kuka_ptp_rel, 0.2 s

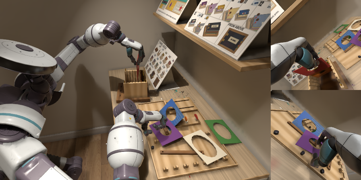R joints 101 43 -67 131 32 -92 63, 684 -65 47, 22 -6 -97, 96 18 21, 26, tips 24 26 133, 25 90 135, 9 54 92. L joints 143 75 -78 124 79 -79 41, 655 324 282, 12 3 -99, -98 16 -12, 0, tips 21 -47 153, 30 -64 154, 6 -67 154. Torso joints 285. Base. Camera 501 -715 746, 11 83 -54, 99 -16 -5

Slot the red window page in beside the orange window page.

L: PTP_REL {A1 -0.06, A2 -0.58, A3 -0.25, A4 0.44, A5 -1.31, A6 -1.13, A7 1.95}
